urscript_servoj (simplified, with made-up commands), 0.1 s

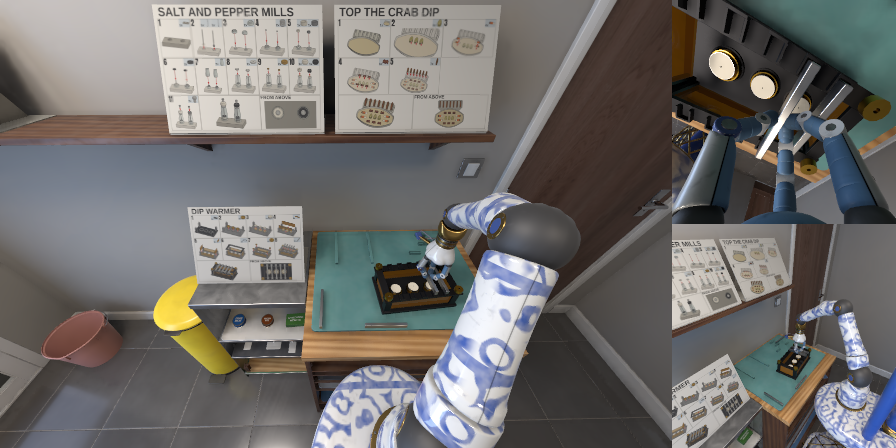R joints 36 35 17 96 -10 54 70, 497 -186 112, -5 5 -100, 6 -100 -5, 4, tips 0 -15 146, 7 5 144, -3 5 145. Torso joints 581. Base. Camera 25 150 754, 76 -1 -65, -2 -100 0
servoj([0.6334, 0.6071, 0.2943, 1.6723, -0.1675, 0.9511, 1.2277])
rq_move(248)
set_thumb([0.000, -0.015, 0.146])
set_index([0.007, 0.005, 0.144])
set_middle([-0.003, 0.005, 0.145])
set_torso([0.581])
set_base([0.000, 0.000, 0.0000])

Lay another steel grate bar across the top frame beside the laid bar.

servoj([0.6474, 0.5922, 0.2996, 1.7089, -0.1593, 0.9003, 1.2168])
rq_move(235)
set_thumb([0.000, 0.004, 0.134])
set_index([-0.013, -0.007, 0.128])
set_middle([0.018, -0.010, 0.126])
set_base([0.000, 0.000, -0.0001])
